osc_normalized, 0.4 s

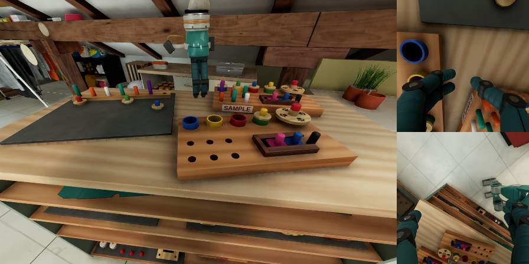R 360 -295 336, 0 1 -100, -98 21 0, 126, tips 0 -75 146, 12 74 147, -12 74 147. L 457 358 100, 6 2 -100, 62 79 5, 23, tips 0 21 146, 12 -19 147, -12 -20 147. Base. Head 46 36. Camera 169 63 239, 56 58 -59, 72 -70 0

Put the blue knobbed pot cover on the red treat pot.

[0.000, 0.000, 0.000, 0.000, 0.000, 0.000, -1.00, 0.000, 0.000, 0.000, 0.000, 0.000, 0.000, 0.000, 0.000, 0.000, -0.226, 0.533, -0.043, -0.019, 0.048, 0.004, 0.64, 0.000, 0.000, 0.000, 0.000, 0.000, 0.000, 0.000, 0.000, 0.000, 0.000, 0.000, 0.000, 0.000, 0.000]
